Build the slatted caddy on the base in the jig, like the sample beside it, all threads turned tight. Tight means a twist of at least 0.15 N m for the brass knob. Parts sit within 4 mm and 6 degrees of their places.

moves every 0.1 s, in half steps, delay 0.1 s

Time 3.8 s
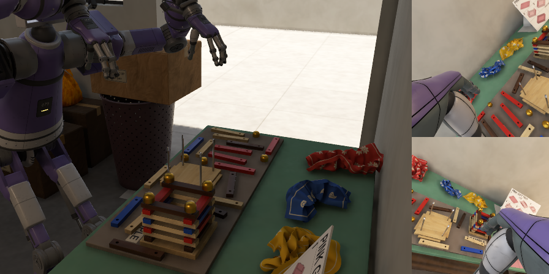C523 R428572535500600500576500435096t515488623i521606624m504606625r487607622e373528484 L498577587500600500424500565096t515512623i521394624m504394625r487393622e467574662

hold
R500494500e508506498 L500494500
R499478502e520510493 L499478502e504490493
R499462502498500499500e525502494 L499460502498500499500e507482488
R500450500e520492498 L500448500e507474484
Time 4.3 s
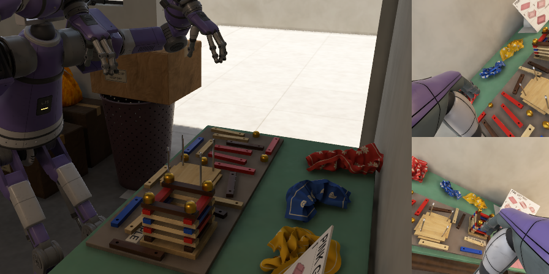C523 R428569535500600500576500435096t515488623i521606624m504606625r487607622e375529484 L497574588500600500424500565096t515512623i521394624m504394625r487393622e468573661

R499448502e514486499 L500448500e509470482
R500458500e509482501 L500458500e505470487
R501466498e507484500 L501466498e500470493
R501480498e505488499 L501480498502500501500e492468505
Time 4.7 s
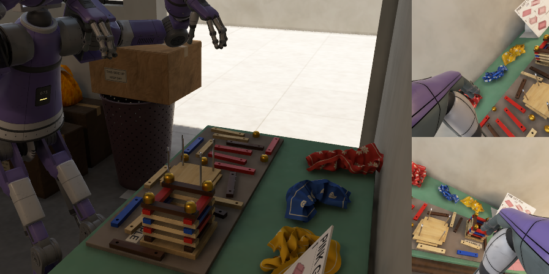C523 R428559535501600499576499435096t515488623i521606624m504606625r487607622e378526484 L497563588501600499424501565096t515512623i521394624m504394625r487393622e469567658

R501494498502500501500e507500497 L501496498e494482506
R501504498
hold
L500496500
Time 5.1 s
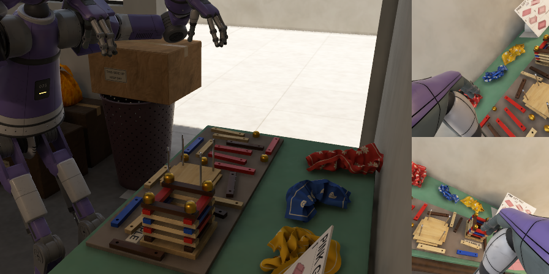C523 R428558534500600500576500435096t515488623i521606624m504606625r487607622e379526483 L498562587500600500424500565096t515512623i521394624m504394625r487393622e468563659

hold
B501500502
B507498512
B517495529
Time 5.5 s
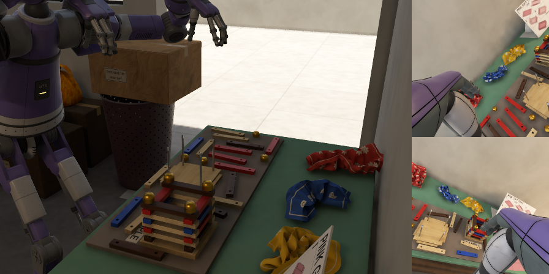C523 R429557535500600500576500435096t515488623i521606624m504606625r487607622e379526483 L498562588500600500424500565096t515512623i521394624m504394625r487393622e468563658

R504500498 B528492547
B535491559
B538491564
B538491564
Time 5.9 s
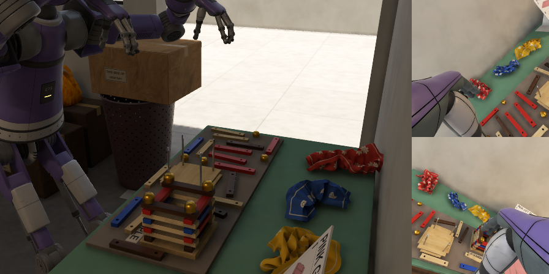C523 R444557535500600500585500447096t515488623i521606624m504606625r487607622e399525478 L504562597500600500415500553096t515512623i521394624m504394625r487393622e465563663

B534491558
B528493547
B519495534
B509498516
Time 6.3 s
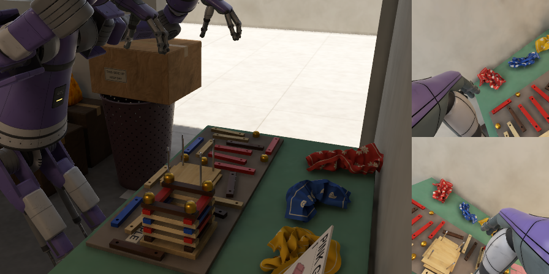C523 R460557538500600500592500462096t515488623i521606624m504606625r487607622e427525474 L510562609500600500408500538096t515512623i521394624m504394625r487393622e460563668

hold
hold
hold
hold
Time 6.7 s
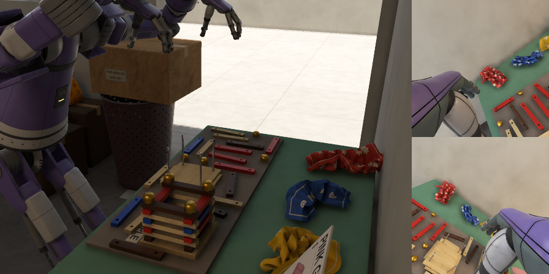C523 R461557539500600500593500463096t515488623i521606624m504606625r487607622e432525475 L510562611500600500407500537096t515512623i521394624m504394625r487393622e460563669

hold
hold
hold
hold
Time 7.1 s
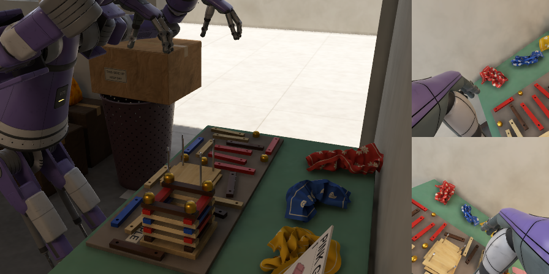C523 R462557539500600500593500463096t515488623i521606624m504606625r487607622e431525475 L510562611500600500407500537096t515512623i521394624m504394625r487393622e460563669

Li501500500r500507501
Li502500500m501500500r500533498
Li502500500m502500500r502562474
Lr502555453
Lr504531450
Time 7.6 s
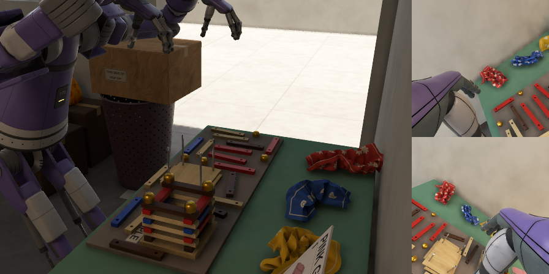C523 R462557539500600500593500463096t515488623i521606624m504606625r487607622e431525475 L510562611500600500407500537096t515512623i523394624m505394625r487444609e460563669

Li501500500r502508472
hold
Lr500500495
hold
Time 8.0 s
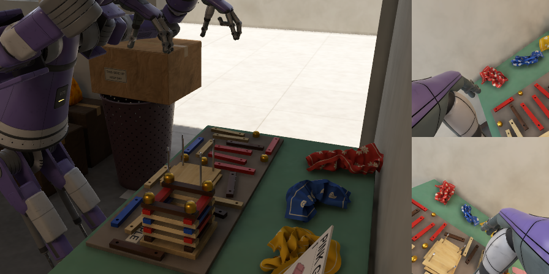C523 R462557539500600500593500463096t515488623i521606624m504606625r487607622e431525475 L510562611500600500407500537096t515512623i524395624m506394625r490461570e460563669

Ri501500500r500494501
Ri502500500m501500500r500467498
Rm502500500r502438474
Ri502500500m502500500r502444453
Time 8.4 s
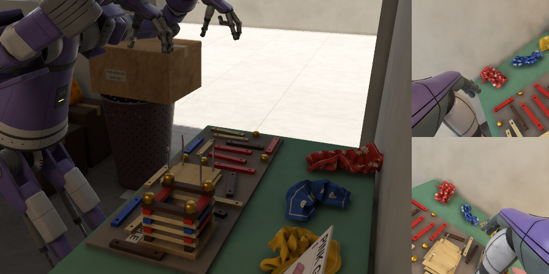C523 R462557539500600500593500463096t515488623i522605624m504606625r487596623e431525475 L510562611500600500407500537096t515512623i524395624m506394625r490460566e460563669

Rr504469450
Rr502492472
hold
Rr500500495
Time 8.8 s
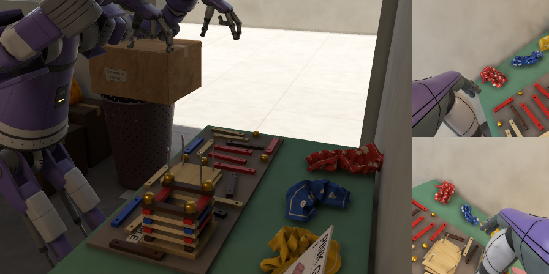C523 R462557539500600500593500463096t515488623i524605624m506606625r490540571e431525475 L510562611500600500407500537096t515512623i524395624m506394625r490460566e460563669

hold
R499504502503500502500
R496510502508500507500
R493516503512502512500e496508491
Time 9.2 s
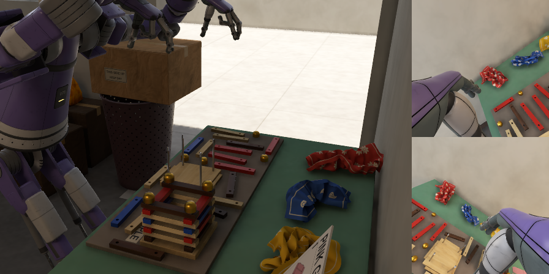C523 R462557539499600501593501463096t515488623i524605624m506606625r490540566e432526474 L510562611500600500407500537096t515512623i524395624m506394625r490460566e460563669

R490520506518504517500e494510487
R486524508523504523500e492518481
R484528511529506529500e493526477
R479528515535510535500e492532474
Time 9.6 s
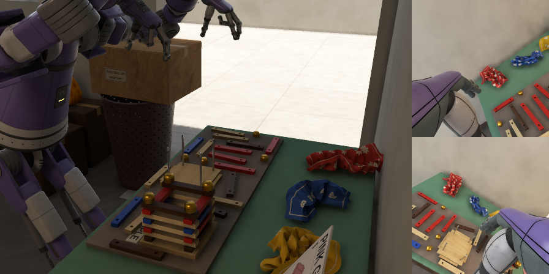C523 R459562541487598513591517462096t515488623i524605624m506606625r490540566e431529471 L510562611500600500407500537096t515512623i524395624m506394625r490460566e460563669

R474524520542512539500e486534468
R472520523547516542500e483540466
R473508526552520545500e481544465
R475498530560526552500e476550462
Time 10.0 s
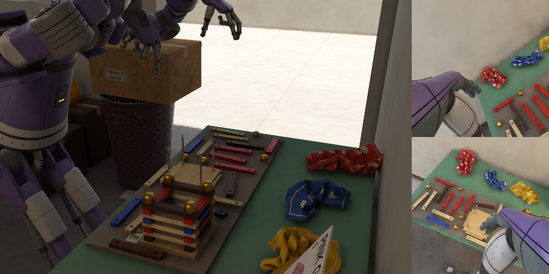C523 R453566546464583543578552465096t515488623i524605624m506606625r490540566e428536465 L510562611500600500407500537096t515512623i524395624m506394625r490460566e460563669

R484484527564532557500e470550461
R497468521568538562500e466550463
R513452513571544565500e460552462
R534442497573550569500e454552463
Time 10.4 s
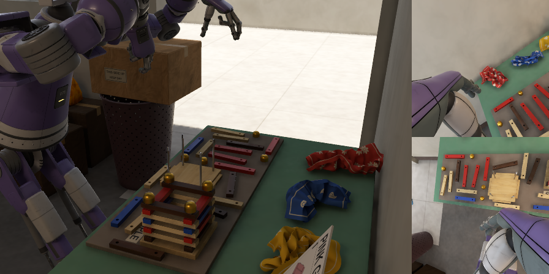C523 R449561553454534582540590486096t515488623i524605624m506606625r490540566e422547457 L510562611500600500407500537096t515512623i524395624m506394625r490460566e460563669

R561436476578558577500e447554464
R587442447578562579500e443554466
R611454415578568584500e437552469
R628478379578574588500e430550472
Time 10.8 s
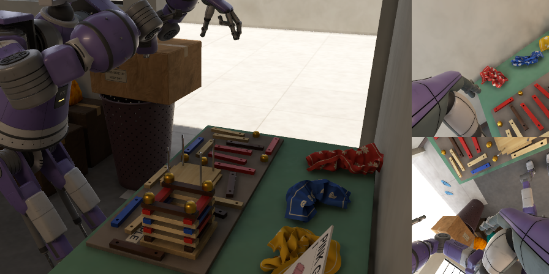C523 R462545549493466594491594533096t515488623i524605624m506606625r490540566e411557450 L510562611500600500407500537096t515512623i524395624m506394625r490460566e460563669

R633508344577576590500e427542475
R632552306579580594500e424538478
R614596277580584596500e418532481
R582636260579586598500e418524486
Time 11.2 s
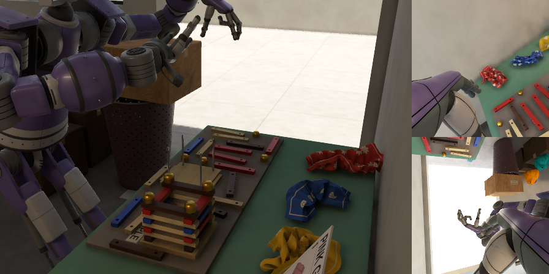C523 R494546515569445546477544587096t515488623i524605624m506606625r490540566e396567444 L510562611500600500407500537096t515512623i524395624m506394625r490460566e460563669

R544664263578584595500e422516491
R510668285576580592500e440506495
R490648329575574585500
R485610384568564573500e489494498
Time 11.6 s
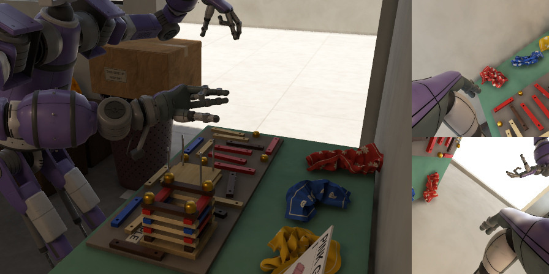C523 R506580463596505474526486595096t515488623i524605624m506606625r490540566e381570442 L510562611500600500407500537096t515512623i524395624m506394625r490460566e460563669

R486574426554552562500e505490499
R481548447538542558500e514492499
R470538452526532555500e512494500
R458532457515522553500e512496500
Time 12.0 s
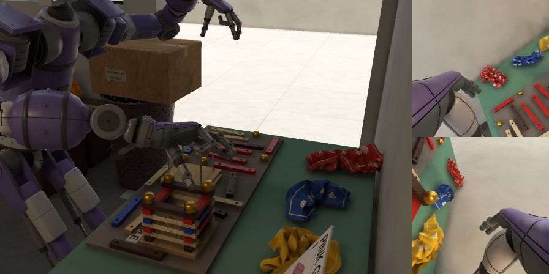C523 R500602441559565453574479564096t515488623i524605624m506606625r490540566e381568442 L510562611500600500407500537096t515512623i524395624m506394625r490460566e460563669

R451526466510510550500e509496501
R442520480512500549500e504496500
R439512494516492547500e504498500
R439506508518486541500e504500500
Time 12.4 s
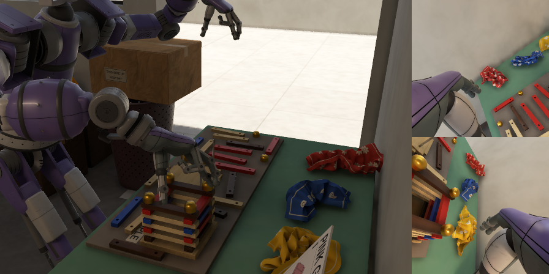C523 R489608435532584456581500559096t515488623i524605624m506606625r490540566e382567442 L510562611500600500407500537096t515512623i524395624m506394625r490460566e460563669

R440498518520480537500e504500500
R443490522521476531500e504498500
R445484526521474527500e504500500
R448480525522472522500e504498500
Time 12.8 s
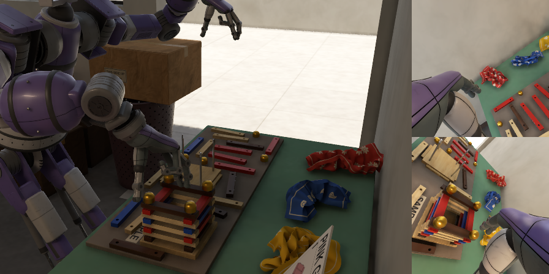C523 R476608439513595472570511570096t515488623i524605624m506606625r490540566e383567442 L510562611500600500407500537096t515512623i524395624m506394625r490460566e460563669

R453480523519472518500e506502501
R459476522517474515500
R463476520517476510500
R467478516516478507500
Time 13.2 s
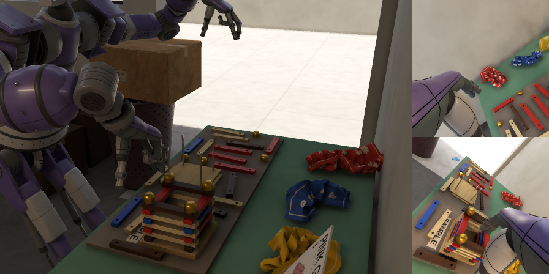C523 R465604445504599488553508584096t515488623i524605624m506606625r490540566e383567442 L510562611500600500407500537096t515512623i524395624m506394625r490460566e460563669

R471480513513480505500
R480484509510486503500
R484488507507490504500
R491494504505494503500
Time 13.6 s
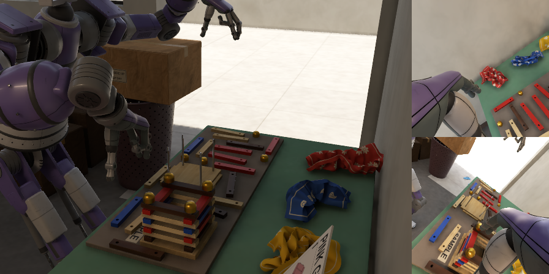C523 R459599448501600498540501592096t515488623i524605624m506606625r490540566e383567442 L510562611500600500407500537096t515512623i524395624m506394625r490460566e460563669

R496498502502496501500
R500500500
hold
hold
